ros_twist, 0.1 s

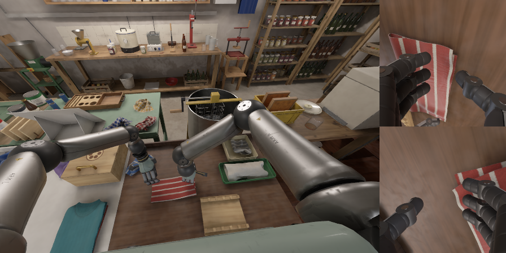R 456 -48 50, 33 -12 -94, -89 30 -35, 51, tips 0 -35 145, 23 33 146, 0 34 147, -23 33 146. L 443 162 44, -36 -24 -90, 93 0 -37, 32, tips 0 26 145, 23 -24 147, 0 -24 147, -23 -24 147. Base. Camera 136 -7 779, 68 -8 -73, -11 -99 0

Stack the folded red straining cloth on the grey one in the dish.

right_twist: {linear: {x: -0.006, y: -0.009, z: 0.055}, angular: {x: 0.10, y: 0.30, z: -0.19}}
right_gripper: {position: 0.059}
right_thumb: {thumb_x: 0.000, thumb_y: -0.033, thumb_z: 0.000}
right_index: {index_x: 0.000, index_y: 0.042, index_z: 0.000}
right_middle: {middle_x: 0.000, middle_y: 0.034, middle_z: 0.000}
right_ring: {ring_x: 0.000, ring_y: 0.042, ring_z: 0.000}
left_twist: {linear: {x: 0.021, y: 0.001, z: 0.050}, angular: {x: 0.03, y: -0.16, z: 0.00}}
left_gripper: {position: 0.032}
left_thumb: {thumb_x: 0.000, thumb_y: 0.000, thumb_z: 0.000}
left_index: {index_x: 0.000, index_y: 0.000, index_z: 0.000}
left_middle: {middle_x: 0.000, middle_y: 0.000, middle_z: 0.000}
left_ring: {ring_x: 0.000, ring_y: 0.000, ring_z: 0.000}
cmd_vel: {linear: {x: 0.000, y: 0.000}, angular: {z: 0.00}}
